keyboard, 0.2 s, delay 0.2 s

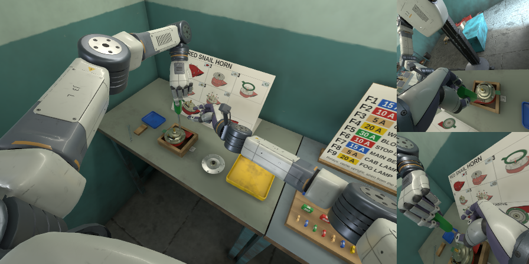R -18 480 531, -88 31 35, 37 0 93, 23, tips 15 21 124, 16 73 126, 6 44 74, -10 40 66, -21 39 60. L -77 438 554, -2 100 -1, -8 1 100, 11, tips 16 -29 124, 16 -64 125, 7 -45 63, -10 -43 56, -22 -42 51. Base. Head 24 48. Camera 645, 0 74 67, 100 0 0

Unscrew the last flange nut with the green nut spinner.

L> d1 w1 q22 x11
